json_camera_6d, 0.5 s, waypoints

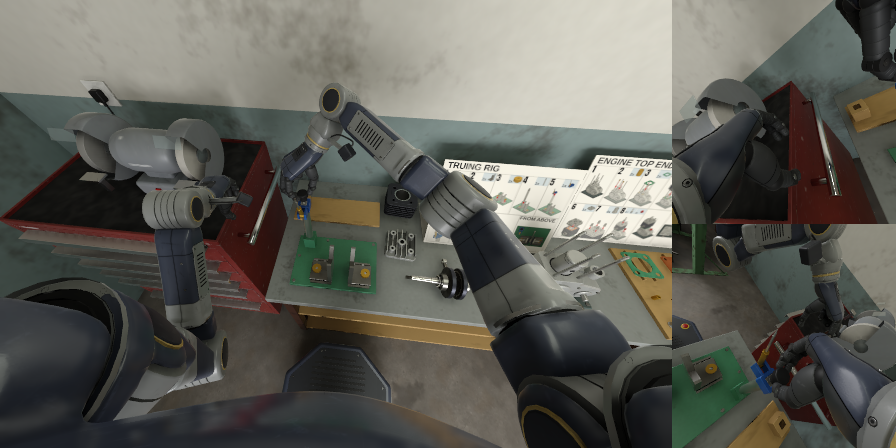R -90 -82 600, 0 56 83, -92 32 -21, 21, tips 15 28 124, 23 64 125, 6 65 125, -10 43 56, -22 42 51. L -282 -54 612, -5 37 93, 15 92 -36, 56, tips 15 -12 125, 24 -82 125, 7 -83 125, -10 -40 66, -22 -39 59. Base. Camera 730, 0 -57 -82
{"right": {"position": [-0.090, -0.082, 0.600], "rotation": [0.381, 0.763, -0.522, -0.925, 0.315, -0.214], "gripper": 0.021, "thumb": [0.015, 0.028, 0.124], "index": [0.023, 0.064, 0.125], "middle": [0.006, 0.065, 0.125], "ring": [-0.010, 0.043, 0.056], "little": [-0.022, 0.042, 0.051]}, "left": {"position": [-0.282, -0.054, 0.612], "rotation": [0.988, -0.118, 0.103, 0.147, 0.922, -0.359], "gripper": 0.056, "thumb": [0.015, -0.012, 0.125], "index": [0.024, -0.082, 0.125], "middle": [0.007, -0.083, 0.125], "ring": [-0.010, -0.040, 0.066], "little": [-0.022, -0.039, 0.059]}, "base": [0.000, 0.000, 0.000]}

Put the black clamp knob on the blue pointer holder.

{"right": {"position": [-0.090, -0.076, 0.608], "rotation": [0.381, 0.763, -0.522, -0.924, 0.316, -0.214], "gripper": 0.007, "thumb": [0.016, 0.043, 0.119], "index": [0.022, 0.058, 0.124], "middle": [0.006, 0.056, 0.122], "ring": [-0.010, 0.044, 0.056], "little": [-0.021, 0.041, 0.051]}, "left": {"position": [-0.283, -0.054, 0.612], "rotation": [0.988, -0.118, 0.103, 0.147, 0.922, -0.359], "gripper": 0.056, "thumb": [0.015, -0.011, 0.125], "index": [0.024, -0.083, 0.125], "middle": [0.007, -0.083, 0.125], "ring": [-0.010, -0.040, 0.066], "little": [-0.021, -0.039, 0.059]}, "base": [0.000, 0.000, 0.000]}
